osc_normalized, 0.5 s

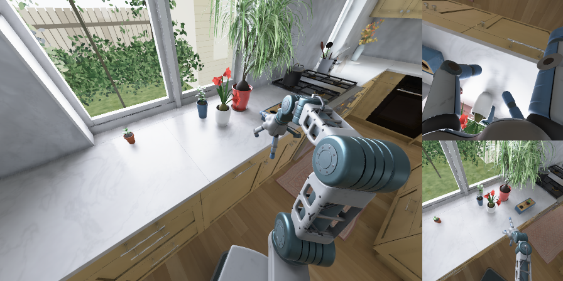R 636 234 1072, 36 26 -90, -58 82 0, 65, tips 0 -42 157, 124 0 138, 0 43 157, -124 0 139. Base. Head 30 43. Camera 11 204 1556, 63 36 -69, 50 -87 0

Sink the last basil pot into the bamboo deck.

[-0.003, 0.005, 0.001, 0.000, 0.000, 0.000, 0.19, 0.000, 0.000, 0.000, 0.000, 0.000, 0.000, 0.000, 0.000, 0.000, 0.000, 0.000, 0.000, 0.341, 0.036, 0.344, 0.000, 0.000]
